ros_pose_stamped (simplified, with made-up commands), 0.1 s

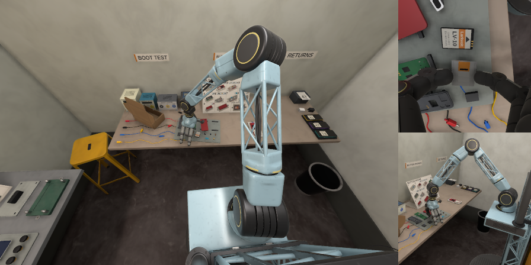R 643 201 846, -1 0 -100, -91 41 1, 31, tips 0 -30 158, 30 112 167, 0 25 160, -30 112 167. Camera 15 197 1639, 61 -6 -79, -9 -100 0
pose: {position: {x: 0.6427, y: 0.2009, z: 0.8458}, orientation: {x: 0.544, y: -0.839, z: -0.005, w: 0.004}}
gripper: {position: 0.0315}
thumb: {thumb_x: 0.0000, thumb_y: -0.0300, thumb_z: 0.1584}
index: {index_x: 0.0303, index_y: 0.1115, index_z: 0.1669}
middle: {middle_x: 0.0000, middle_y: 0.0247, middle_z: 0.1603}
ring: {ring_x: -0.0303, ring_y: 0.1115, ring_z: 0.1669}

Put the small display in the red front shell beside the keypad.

pose: {position: {x: 0.6446, y: 0.1565, z: 0.8547}, orientation: {x: 0.495, y: -0.869, z: -0.005, w: 0.004}}
gripper: {position: 0.0165}
thumb: {thumb_x: 0.0000, thumb_y: -0.0283, thumb_z: 0.1575}
index: {index_x: 0.0303, index_y: 0.1111, index_z: 0.1672}
middle: {middle_x: 0.0000, middle_y: 0.0210, middle_z: 0.1587}
ring: {ring_x: -0.0303, ring_y: 0.1111, ring_z: 0.1672}
